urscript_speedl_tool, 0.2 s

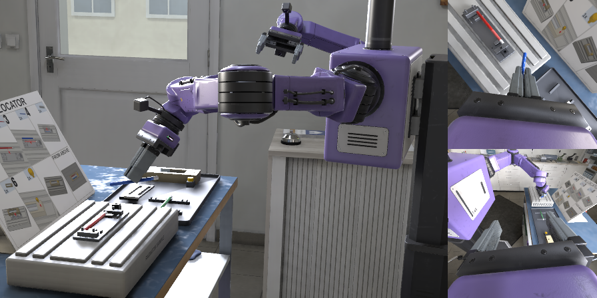R 154 144 1791, -26 32 -91, -95 -22 20, 94. L -189 376 1318, -53 79 -31, -50 0 86, 7. Camera 1364, 1 23 97, 100 -2 0

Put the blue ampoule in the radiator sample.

speedl(in_tool([0.000, 0.000, 0.000, 0.00, 0.00, 0.00]), a=5) # right
rq_move(0) # right
speedl(in_tool([0.135, -0.146, 0.106, 0.74, 0.02, -0.93]), a=5) # left
rq_move(254) # left
